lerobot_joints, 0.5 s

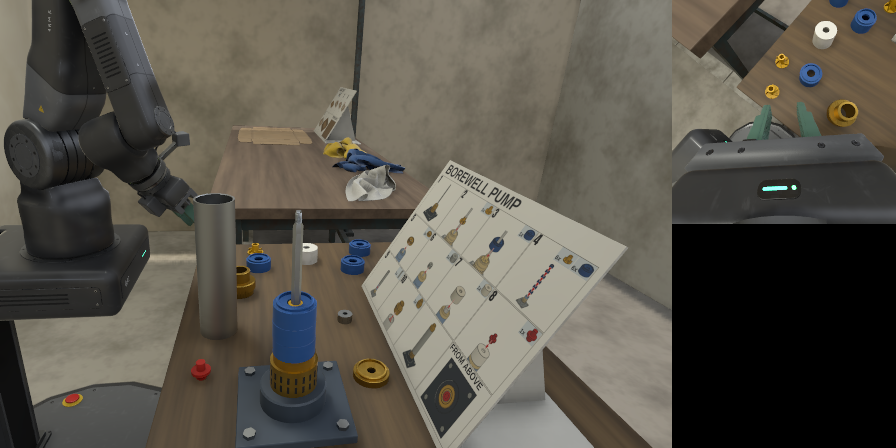R joints 33 23 134 77 39 36, 289 -3 835, 48 43 -77, 67 -74 0, 36. Torso joints 387. Base. Camera 406 -839 1129, 18 92 -33, 98 -17 6
{"j1.pos": 33.1, "j2.pos": 23.1, "j3.pos": 134.3, "j4.pos": 76.8, "j5.pos": 39.3, "j6.pos": 35.7, "grip.pos": 33, "t1.pos": 387.3, "forward.pos": 0.0, "left.pos": 0.0, "turn_left.pos": 0.0}

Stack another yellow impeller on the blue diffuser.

{"j1.pos": 18.8, "j2.pos": 36.7, "j3.pos": 135.2, "j4.pos": 110.5, "j5.pos": 36.7, "j6.pos": 11.6, "grip.pos": 33, "t1.pos": 387.3, "forward.pos": 0.0, "left.pos": 0.0, "turn_left.pos": 0.0}
